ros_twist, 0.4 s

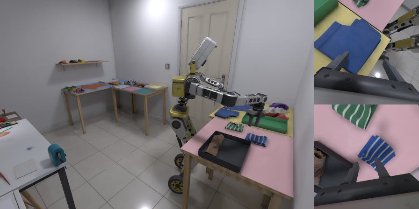R 520 -209 886, -7 -2 -100, 89 45 -7, 46. L 335 310 850, 1 -55 -84, -100 -2 0, 100. Base. Camera 133 -1393 1429, -27 90 -34, 96 28 -2

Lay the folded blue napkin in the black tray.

right_twist: {linear: {x: 0.058, y: 0.044, z: -0.042}, angular: {x: 0.00, y: -0.08, z: 0.60}}
right_gripper: {position: 0.042}
left_twist: {linear: {x: 0.000, y: 0.000, z: 0.000}, angular: {x: 0.00, y: 0.00, z: 0.00}}
left_gripper: {position: 0.100}
cmd_vel: {linear: {x: 0.000, y: 0.000}, angular: {z: 0.000}}
